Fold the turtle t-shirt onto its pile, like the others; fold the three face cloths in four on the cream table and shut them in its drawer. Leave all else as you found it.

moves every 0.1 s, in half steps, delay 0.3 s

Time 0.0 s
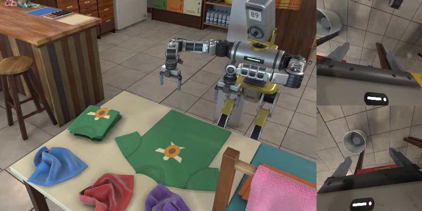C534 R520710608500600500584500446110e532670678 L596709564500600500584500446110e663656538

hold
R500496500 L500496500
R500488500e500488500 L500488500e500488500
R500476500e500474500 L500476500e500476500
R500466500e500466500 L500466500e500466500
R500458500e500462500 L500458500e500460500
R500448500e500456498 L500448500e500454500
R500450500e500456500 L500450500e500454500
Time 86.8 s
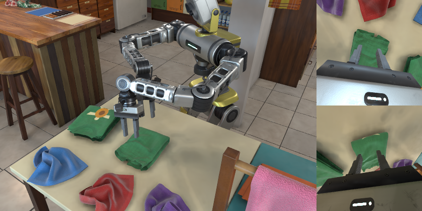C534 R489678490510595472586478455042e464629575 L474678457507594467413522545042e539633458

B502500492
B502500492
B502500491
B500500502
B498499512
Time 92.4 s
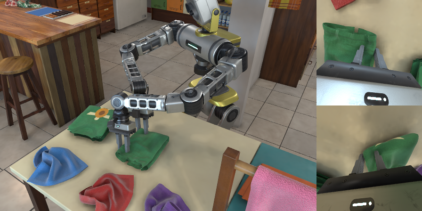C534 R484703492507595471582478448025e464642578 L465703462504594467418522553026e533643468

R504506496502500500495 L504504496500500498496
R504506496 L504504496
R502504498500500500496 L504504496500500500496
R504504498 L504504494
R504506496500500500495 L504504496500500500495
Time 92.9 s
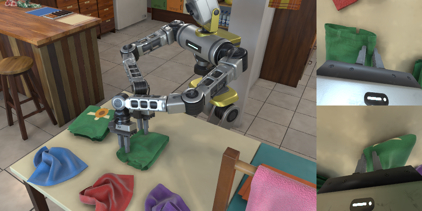C534 R485703491507595471582478447018e465642577 L466703462505594467418523553019e534643468

R504506496 L504504496
R504506498502500498494 L504504494500500500494
R506506498502500498494 L506504494502500500494
R504506498 L506506494
R504506498
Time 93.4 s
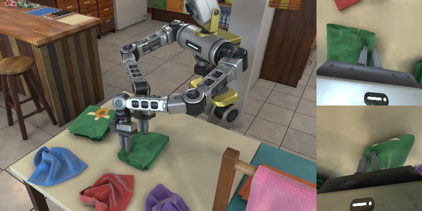C534 R486703490508595470582477448007e465642576 L467703461504594467418523553009e535643466

L502504496
hold
hold
L502506498
hold
hold
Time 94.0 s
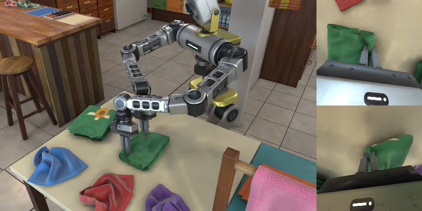C534 R487703490508595471582477448007e465642576 L468703461504594467418522553009e536643466

R500484500504500504500 L502482496502498502500
R502460500505500508500 L502458496504498506500
R502446498505500510500 L500448496505500508500
R500442500505502510500 L498444500505500510500
R492442503507502511500 L492442503505498512500
R485440509507500511500 L487442507507498515500
R481440511507500511500 L483440509507498517500
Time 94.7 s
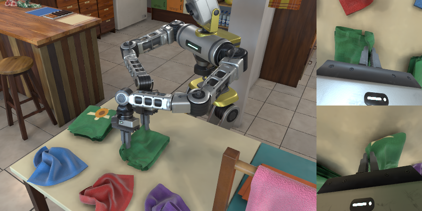C534 R487692490501597475583486446007e465634573 L468692460498596471417515553008e539639461

R479440511507500511500 L483440509507496517500
R481440511507500509500 L481440509507496517500
R479442513505500508500 L481442511507498517500
R471450518505500510500 L473450516507496517500
R460460523505500512500 L464460522507496519500
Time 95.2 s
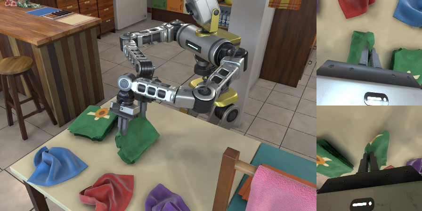C534 R482675493491598481584497446007e465623572 L464675462485596477414499551008e541634458

R456464525505500510500 L460464523507496519500
R456464527507500511500 L460464521507494519500
R456462527507500513500 L460464521509494519500
R460466523505500510500 L462466521507496517500
R477480514504500506500 L477478512503498510500
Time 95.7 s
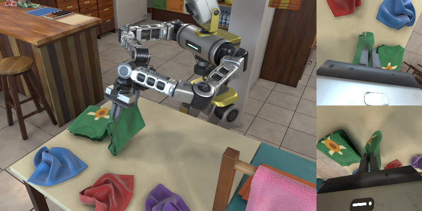C534 R472663499481597487584509446006e463615576 L454664468469593482414481547008e539630460

R492492505
L500500500
hold
hold
hold
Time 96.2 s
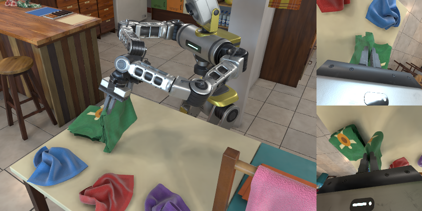C534 R466659503476597489583514446006e462611578 L449659471462591485415472544008e537629462

hold
hold
hold
hold
hold
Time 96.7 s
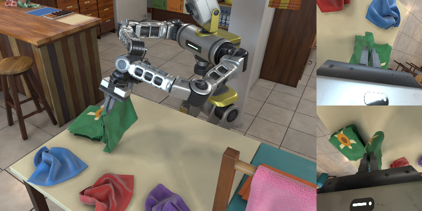C534 R466659503476597489583514446006e462611578 L449659471462591485415472544008e537629461

hold
hold
hold
hold
hold
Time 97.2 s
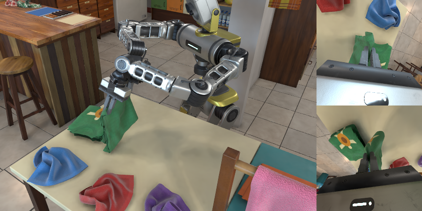C534 R466659503476597489583514446006e462611578 L449659471462591485415472544008e537629461

hold
hold
hold
R479494511502500504500 L481494511504498506500
R458490523501500508500 L462488521507496513500
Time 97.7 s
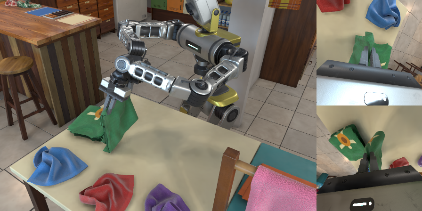C534 R466659503476597489583514446006e462611578 L449659471462591485415472544008e537629461

R450488531501500508500 L456486527507496515500
R452488529503498508500 L458484527507496515500
R454486527505500508500 L458484525507496515500
R452486529505500508500 L458486525507496513500
R452488529503500508500 L458486527507496513500
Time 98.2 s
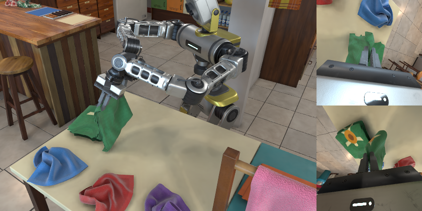C534 R456656508471595491582520447006e460610584 L441656476454588488417462540008e533629465

R452488529503500508500 L458484527507496515500
R452486529503500508500 L458484525507496515500
R452488529503500510500 L458486525509496515500
R450496529505500510500 L456494529507498513500
R450502529505500508500 L454500529505500510500
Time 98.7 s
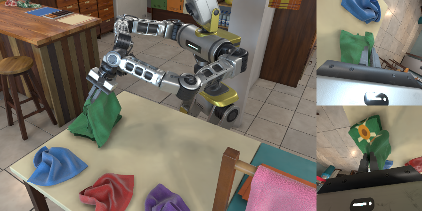C534 R443653516464593494581528448006e458608591 L429652484444582492421449534008e527628472

R448504530505500510500 L452502529505498510500
R448504530505500510500 L452502529507498513500
R448504528505500510500 L452502529507500513500
R448504528505500510500 L450502529505500510500
R448504530505500508500 L450500531505498510500
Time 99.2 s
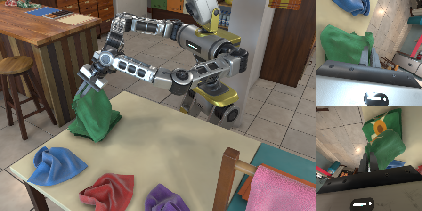C534 R429653525455589499578538450006e456607597 L416651492435576497427439529008e520628481

R450504531505500508500 L452502529505498510500
R456504525505500508500 L460500523505498510500
R465502520503500508500 L465498520505500508500
R469502518504500506500 L469498516503500508500
R479502513 L483502513e489470565
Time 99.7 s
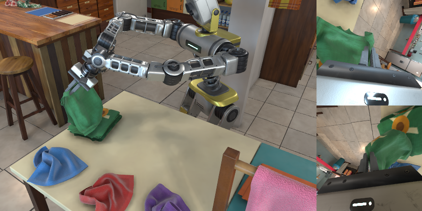C534 R415654533448585503574547452006e455608602 L403652500428570500432431524008e514625497

hold
R500500500500500502500 L500500500
hold
R500500500
hold
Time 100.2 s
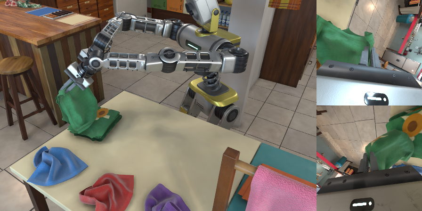C534 R411654535445584504573550453006e455609604 L399652502426567502435428523008e511619509

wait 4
R488506505504500504500 L500508500502500502500e501514480
R475514508507500509500e500506500 L500520500e505532462
R469516510509500511500e498508496 L502528500e507536464
R473516510507500511500 L504522500502500502500
R494522504504500506500 L510526499
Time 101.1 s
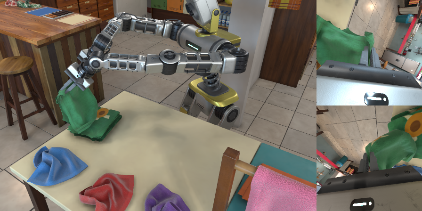C534 R408656536443582506571553454006e455610603 L399655502426567502435428523008e512623505

R512526497502500504500 L514528497500502498500
R520530495 L516530495
R522530496 L516528495500500498500
R529526492502500498500 L521526491498500496500
R535522488 L527522490498500496500
